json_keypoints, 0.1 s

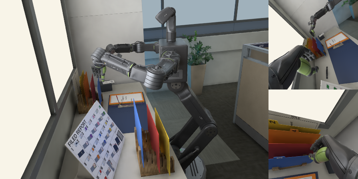R 609 -220 273, 12 25 -96, 96 -28 4, 11, tips 15 34 125, 21 60 126, 4 60 126, -12 61 122, -27 63 109. L 442 274 392, 9 -23 -97, -34 91 -25, 29, tips 15 -25 124, 21 -69 125, 4 -69 125, -12 -70 122, -27 -72 109. Base. Camera 140 1394 775, 10 -92 -38, -99 -8 -7
{"right": {"points": [594.6, -250.3, 388.2, 593.4, -215.5, 272.3, 623.6, -224.2, 273.6], "thumb": [15.2, 33.7, 124.8], "index": [20.9, 60.2, 125.6], "middle": [4.4, 60.0, 125.8], "ring": [-12.3, 61.2, 121.9], "little": [-26.9, 63.3, 109.1]}, "left": {"points": [430.9, 301.5, 507.9, 433.4, 296.0, 385.5, 449.9, 251.2, 397.8], "thumb": [14.8, -24.8, 124.5], "index": [21.0, -69.0, 125.4], "middle": [4.1, -69.1, 125.2], "ring": [-12.4, -69.6, 121.7], "little": [-27.3, -71.6, 109.3]}, "base": [0.0, 0.0, 0.000]}

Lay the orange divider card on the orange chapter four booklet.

{"right": {"points": [613.5, -209.9, 409.9, 623.8, -186.0, 291.7, 654.4, -189.9, 297.7], "index": [20.9, 60.4, 124.7], "middle": [4.4, 60.0, 125.9], "ring": [-12.2, 60.5, 122.0], "little": [-27.0, 63.2, 109.1]}, "left": {"points": [430.8, 301.6, 507.9, 433.4, 295.8, 385.6, 449.8, 251.4, 397.8], "index": [20.9, -68.1, 125.6], "middle": [4.1, -69.4, 125.2], "ring": [-12.4, -70.3, 121.7], "little": [-27.2, -71.4, 109.3]}, "base": [0.1, -0.1, 0.000]}
